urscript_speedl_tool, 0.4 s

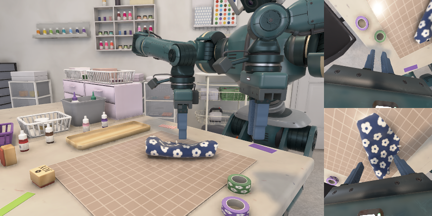R 56 192 603, 0 100 0, 3 0 100, 84. L 192 140 426, -1 100 0, 4 0 100, 18. Base. Camera 271, 0 21 98, 100 1 0

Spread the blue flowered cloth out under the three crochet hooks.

speedl(in_tool([-0.001, -0.007, 0.093, 0.00, 0.00, -0.02]), a=5) # right
rq_move(61) # right
speedl(in_tool([0.000, 0.000, 0.000, 0.00, 0.00, 0.00]), a=5) # left
rq_move(212) # left
set_base([0.000, 0.000, 0.000])
